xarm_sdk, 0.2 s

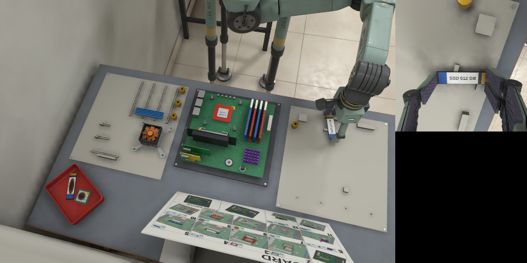R 522 335 807, 0 0 -100, -98 -21 0, 79. Base. Camera 1014 102 1681, -40 -16 -90, -24 97 -7
arm.set_servo_cartesian([522.2, 335.0, 806.7, 180.0, -0.1, -77.9])
arm.set_gripper_position(557)
base.move(0.0, 0.0, 0.0)

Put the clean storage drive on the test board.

arm.set_servo_cartesian([523.1, 333.9, 822.7, 180.0, -0.2, -77.9])
arm.set_gripper_position(495)
base.move(0.1, 0.0, 0.0)
